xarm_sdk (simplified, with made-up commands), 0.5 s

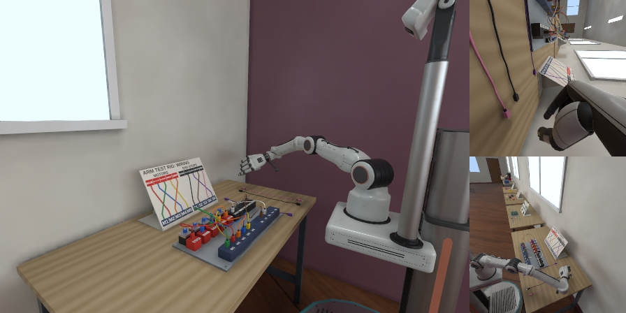R 839 -301 117, 81 10 -58, -5 99 10, 9, tips 21 45 177, 22 88 178, 9 62 105, -14 57 94, -30 56 85. Base. Camera 69 1027 533, 52 -83 -19, -85 -53 2
arm.set_servo_cartesian([838.6, -301.0, 117.3, 169.8, 53.9, 174.6])
arm.set_gripper_position(55)
arm.move_thumb(21.4, 44.7, 176.6)
arm.move_index(22.2, 88.0, 178.2)
arm.move_middle(9.0, 61.6, 105.5)
arm.move_ring(-14.0, 56.8, 94.1)
arm.move_little(-30.1, 55.5, 84.7)
base.move(0.0, 0.0, 0.0)

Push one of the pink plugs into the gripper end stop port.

arm.set_servo_cartesian([811.2, -305.2, 22.8, 169.9, 54.4, 176.0])
arm.set_gripper_position(56)
arm.move_thumb(21.8, 44.5, 176.4)
arm.move_index(21.9, 88.5, 178.1)
arm.move_middle(8.8, 62.0, 104.9)
arm.move_ring(-14.1, 57.3, 93.7)
arm.move_little(-29.7, 55.6, 84.7)
base.move(0.0, -0.1, 0.0)
